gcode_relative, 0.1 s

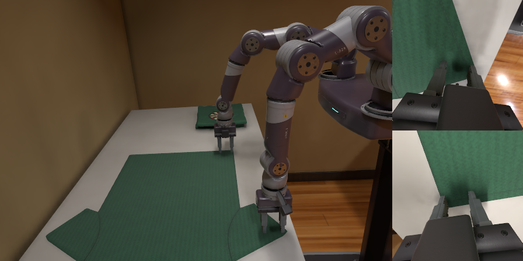R 494 -250 21, 0 1 -100, 100 -1 0, 42. L 370 255 16, 0 0 -100, -100 0 0, 42. Base. Camera 505 967 657, 9 -91 -40, -99 -6 -8

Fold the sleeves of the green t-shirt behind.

T1 G91 G1 X-0.1 Y-0.1 Z-2.1
T2 G91 G1 X-0.1 Y0.0 Z-2.3
